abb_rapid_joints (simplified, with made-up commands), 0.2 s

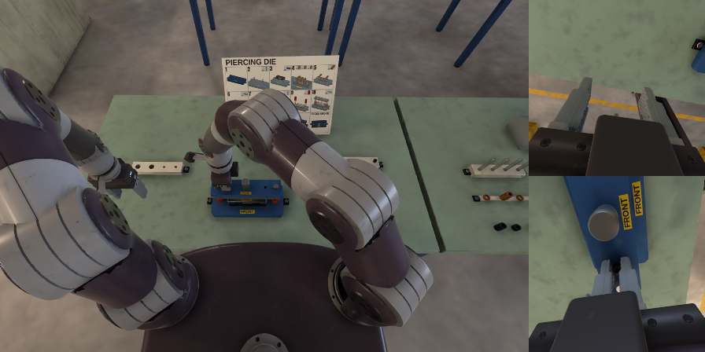R joints -43 43 30 75 1 33 134, 385 117 994, -1 0 -100, -100 2 1, 12. L joints 35 11 48 96 0 26 -35, 330 380 1054, -1 0 -100, 0 -100 0, 63. Torso joints 875. Base. Head -1 61. Camera 7 2 1733, 48 -1 -88, -1 -100 0
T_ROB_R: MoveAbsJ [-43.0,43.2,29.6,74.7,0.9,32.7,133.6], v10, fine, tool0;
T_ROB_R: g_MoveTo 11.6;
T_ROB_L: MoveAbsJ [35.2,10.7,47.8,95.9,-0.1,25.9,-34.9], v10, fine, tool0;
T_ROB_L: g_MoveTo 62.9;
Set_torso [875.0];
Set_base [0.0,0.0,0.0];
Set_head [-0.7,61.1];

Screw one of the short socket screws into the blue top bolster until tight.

T_ROB_R: MoveAbsJ [-43.2,43.0,29.9,75.1,0.3,31.9,156.2], v10, fine, tool0;
T_ROB_R: g_MoveTo 21.6;
T_ROB_L: MoveAbsJ [35.2,10.6,47.8,96.0,-0.1,25.9,-34.9], v10, fine, tool0;
Set_base [0.0,-0.2,0.0];
Set_head [-0.8,61.1];
